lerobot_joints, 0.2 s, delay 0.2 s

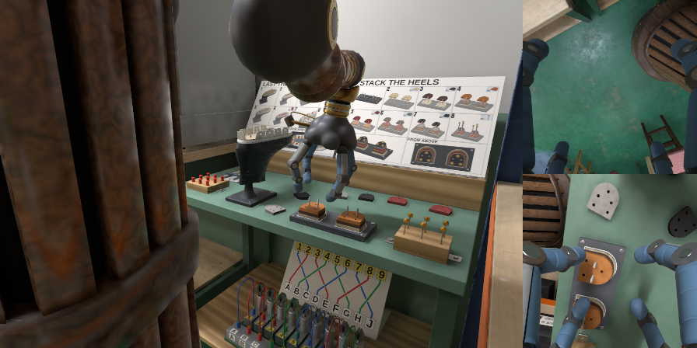R joints 4 -11 3 104 10 -93 46, 454 -240 85, 1 17 -99, 61 -78 -12, 92, tips 0 -56 179, 56 0 179, 0 56 179, -56 0 179. L joints 98 -36 -52 137 -29 -110 27, 347 353 277, 0 0 -100, 0 -100 0, 195, tips 0 110 179, 110 0 179, 0 -110 179, -110 0 179. Torso joints 651. Base. Camera -295 -320 321, 92 29 -27, 30 -96 0
{"right_j1.pos": 3.8, "right_j2.pos": -10.8, "right_j3.pos": 2.7, "right_j4.pos": 104.1, "right_j5.pos": 10.1, "right_j6.pos": -93.4, "right_j7.pos": 46.4, "right_grip.pos": 47, "right_thumb_x.pos": 0.0, "right_thumb_y.pos": -55.6, "right_thumb_z.pos": 178.7, "right_index_x.pos": 55.9, "right_index_y.pos": 0.3, "right_index_z.pos": 178.7, "right_middle_x.pos": -0.4, "right_middle_y.pos": 56.4, "right_middle_z.pos": 178.7, "right_ring_x.pos": -55.8, "right_ring_y.pos": -0.3, "right_ring_z.pos": 178.8, "left_j1.pos": 97.8, "left_j2.pos": -35.8, "left_j3.pos": -51.7, "left_j4.pos": 137.0, "left_j5.pos": -29.0, "left_j6.pos": -110.2, "left_j7.pos": 26.9, "left_grip.pos": 100, "left_thumb_x.pos": 0.0, "left_thumb_y.pos": 109.7, "left_thumb_z.pos": 178.9, "left_index_x.pos": 109.8, "left_index_y.pos": 0.0, "left_index_z.pos": 178.8, "left_middle_x.pos": 0.0, "left_middle_y.pos": -109.8, "left_middle_z.pos": 178.8, "left_ring_x.pos": -109.8, "left_ring_y.pos": 0.0, "left_ring_z.pos": 178.8, "t1.pos": 651.1, "forward.pos": 0.0, "left.pos": 0.0, "turn_left.pos": 0.0}

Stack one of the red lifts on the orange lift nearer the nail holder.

{"right_j1.pos": 4.3, "right_j2.pos": -0.7, "right_j3.pos": 8.8, "right_j4.pos": 94.5, "right_j5.pos": 6.8, "right_j6.pos": -98.8, "right_j7.pos": 11.6, "right_grip.pos": 41, "right_thumb_x.pos": 0.0, "right_thumb_y.pos": -47.9, "right_thumb_z.pos": 177.7, "right_index_x.pos": 47.4, "right_index_y.pos": 0.3, "right_index_z.pos": 177.6, "right_middle_x.pos": -0.3, "right_middle_y.pos": 47.9, "right_middle_z.pos": 177.7, "right_ring_x.pos": -46.4, "right_ring_y.pos": -0.3, "right_ring_z.pos": 177.7, "left_j1.pos": 97.8, "left_j2.pos": -35.9, "left_j3.pos": -51.6, "left_j4.pos": 137.1, "left_j5.pos": -28.9, "left_j6.pos": -110.2, "left_j7.pos": 26.8, "left_grip.pos": 100, "left_thumb_x.pos": 0.0, "left_thumb_y.pos": 109.8, "left_thumb_z.pos": 178.8, "left_index_x.pos": 109.9, "left_index_y.pos": 0.0, "left_index_z.pos": 178.8, "left_middle_x.pos": 0.0, "left_middle_y.pos": -109.9, "left_middle_z.pos": 178.8, "left_ring_x.pos": -109.9, "left_ring_y.pos": 0.0, "left_ring_z.pos": 178.8, "t1.pos": 651.1, "forward.pos": 0.0, "left.pos": 0.0, "turn_left.pos": 0.0}
